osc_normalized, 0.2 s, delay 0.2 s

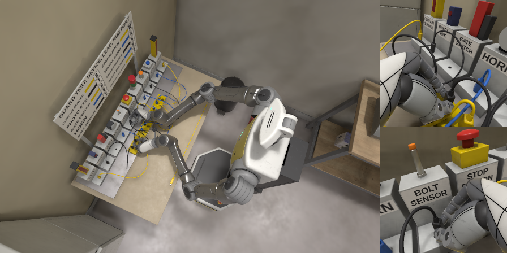R 779 30 69, 40 58 -70, 83 -55 2, 1, tips 17 39 133, 18 64 134, 7 49 68, -11 46 60. L 686 141 70, 67 -22 -71, -34 -94 -3, 0, tips 17 -40 134, 17 -64 135, 7 -48 68, -11 -47 60. Base. Camera 341 439 1580, 4 -34 -94, -91 -40 10

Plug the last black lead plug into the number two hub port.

[0.003, 0.002, -0.019, 0.000, 0.000, 0.000, 1.00, 0.000, 0.000, 0.000, 0.000, 0.000, 0.000, 0.000, 0.000, 0.000, 0.000, 0.000, 0.000, 0.002, 0.001, -0.020, 0.000, 0.000, 0.000, 1.00, 0.000, 0.000, 0.000, 0.000, 0.000, 0.000, 0.000, 0.000, 0.000, 0.000, 0.000, 0.000, 0.000, 0.000, 0.000]
